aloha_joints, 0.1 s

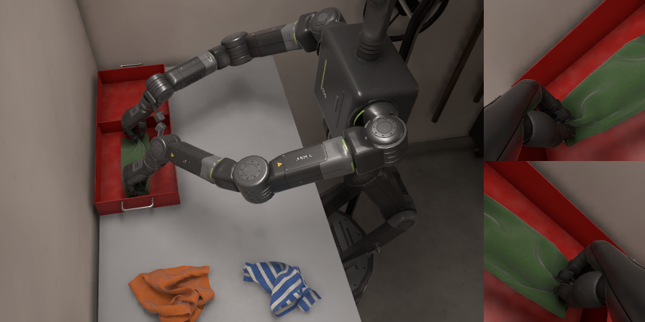R joints 57 30 -59 66 42 -57 30, 642 -221 30, -1 0 -100, 100 7 -1, 0, tips 16 40 125, 22 52 126, 2 49 125, -13 47 121, -27 49 109. L joints 73 1 -90 47 46 -53 57, 645 -21 31, 1 0 -100, -100 8 -1, 0, tips 15 -39 125, 22 -52 126, 4 -49 126, -13 -47 122, -28 -49 109. Torso joints 360. Base. Camera 488 869 1234, -12 -61 -79, -98 18 0
[1.272, 0.019, -1.567, 0.828, 0.800, -0.928, 0.990, 0.00, 0.015, -0.039, 0.125, 0.022, -0.052, 0.126, 0.004, -0.049, 0.126, -0.013, -0.047, 0.122, -0.028, -0.049, 0.109, 1.000, 0.519, -1.027, 1.150, 0.727, -0.986, 0.524, 0.00, 0.016, 0.040, 0.125, 0.022, 0.052, 0.126, 0.002, 0.049, 0.125, -0.013, 0.047, 0.121, -0.027, 0.049, 0.109, 0.360, 0.000, 0.000, 0.000]

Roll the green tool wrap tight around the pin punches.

[1.286, 0.019, -1.556, 0.829, 0.813, -0.942, 0.975, 0.00, 0.021, -0.082, 0.100, 0.019, -0.026, 0.113, 0.005, -0.036, 0.119, -0.013, -0.047, 0.122, -0.027, -0.049, 0.109, 1.014, 0.521, -1.022, 1.156, 0.730, -0.998, 0.520, 0.00, 0.021, 0.082, 0.099, 0.018, 0.026, 0.113, 0.005, 0.039, 0.119, -0.013, 0.047, 0.121, -0.027, 0.049, 0.109, 0.360, 0.000, 0.000, 0.000]
